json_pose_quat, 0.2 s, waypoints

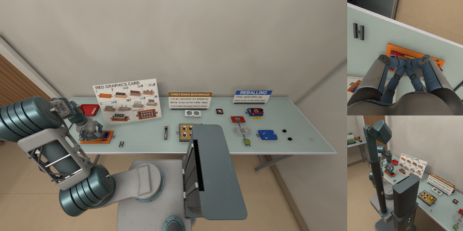R 445 -279 62, 0 0 -100, 89 -46 0, 7, tips 0 -14 155, 13 0 155, 0 13 155, -13 0 155. Base. Head -90 52. Camera -60 88 746, 0 -62 -79, -100 0 0
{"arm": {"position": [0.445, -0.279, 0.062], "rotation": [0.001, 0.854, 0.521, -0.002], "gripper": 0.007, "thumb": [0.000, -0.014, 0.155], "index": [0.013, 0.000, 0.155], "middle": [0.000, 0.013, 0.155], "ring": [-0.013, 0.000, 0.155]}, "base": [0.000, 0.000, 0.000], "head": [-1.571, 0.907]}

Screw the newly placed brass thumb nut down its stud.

{"arm": {"position": [0.445, -0.279, 0.061], "rotation": [0.000, 0.958, 0.288, 0.001], "gripper": 0.000, "thumb": [0.000, -0.013, 0.155], "index": [0.012, 0.000, 0.154], "middle": [0.000, 0.010, 0.154], "ring": [-0.011, 0.000, 0.154]}}
